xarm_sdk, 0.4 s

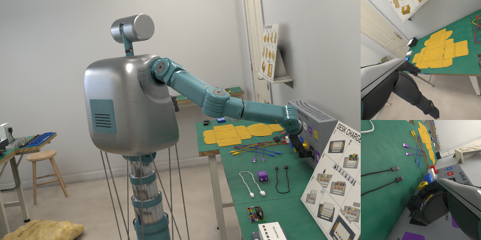R 327 -665 883, 32 -29 -90, 71 71 2, 29, tips 18 24 124, 27 68 125, 8 69 125. L 374 166 1015, 0 0 -100, -100 0 0, 96, tips 15 12 123, 21 -106 124, 4 -106 125. Base. Camera -1151 -1556 1424, 67 72 -20, 71 -69 -15
right.set_servo_cartesian([326.9, -665.5, 882.9, 178.6, 25.8, 134.4])
right.set_gripper_position(257)
right.move_thumb(17.9, 24.4, 124.0)
right.move_index(27.0, 68.1, 125.2)
right.move_middle(8.4, 68.7, 124.7)
left.set_servo_cartesian([374.0, 166.0, 1015.0, -179.9, -0.1, -90.0])
left.set_gripper_position(850)
left.move_thumb(15.1, 12.0, 123.1)
left.move_index(21.2, -105.7, 124.2)
left.move_middle(4.1, -106.2, 125.3)
base.move(0.0, 0.0, 0.0)

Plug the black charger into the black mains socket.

right.set_servo_cartesian([339.1, -677.2, 885.8, 178.4, 26.7, 134.1])
right.set_gripper_position(126)
right.move_thumb(20.5, 69.1, 101.9)
right.move_index(21.0, 43.1, 116.2)
right.move_middle(5.4, 45.8, 114.6)
left.set_servo_cartesian([375.1, 165.0, 1014.8, -180.0, 0.0, -90.0])
base.move(0.1, -0.1, 0.0)
